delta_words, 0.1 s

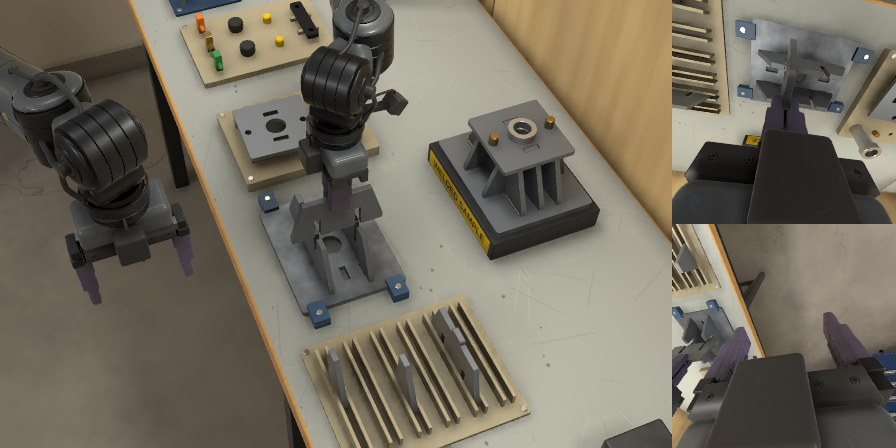R -225 824 593, 0 100 0, -93 0 -37, 94. L -4 926 793, 0 100 0, -37 0 93, 8. Base. Camera 1070, 0 78 63, 100 1 0

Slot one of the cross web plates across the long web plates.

R right 0 L down 5 close 8
